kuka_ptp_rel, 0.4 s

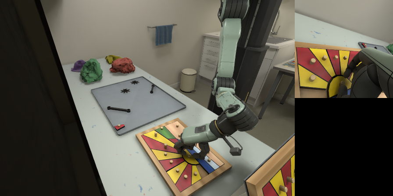R joints -43 27 80 -42 -105 80, 588 282 28, 3 -5 -100, 64 -77 6, 11, tips 22 34 128, 24 76 130, 8 53 81, -14 50 72. Torso joints 617. Base. Camera 940 547 566, -44 -73 -53, -85 52 -2

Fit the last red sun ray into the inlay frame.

PTP_REL {A1 1.35, A2 -0.86, A3 5.33, A4 -0.14, A5 -0.17, A6 -6.61}
GRIP(9.5)
SET_thumb({thumb_x 1.0, thumb_y 2.1, thumb_z 0.8})
SET_middle({middle_x 0.0, middle_y -1.7, middle_z 6.5})
SET_ring({ring_x -0.2, ring_y -1.1, ring_z 3.3})
